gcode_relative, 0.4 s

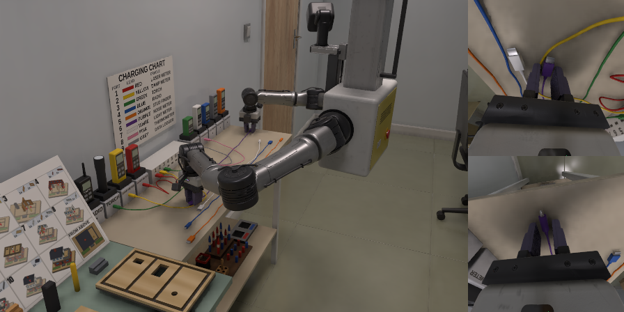R 602 -292 16, 2 -9 -100, -99 -17 0, 24. L 432 420 17, 0 0 -100, 99 -13 0, 22. Base. Camera -366 1472 768, 47 -78 -41, -86 -52 0

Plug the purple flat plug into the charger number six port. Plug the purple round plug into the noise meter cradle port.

T1 G91 G1 X0.0 Y0.0 Z0.0 A0.0 B0.0 C0.0 S0.0
T2 G91 G1 X0.1 Y-0.2 Z-0.3 A0.0 B0.0 C0.0 S0.0
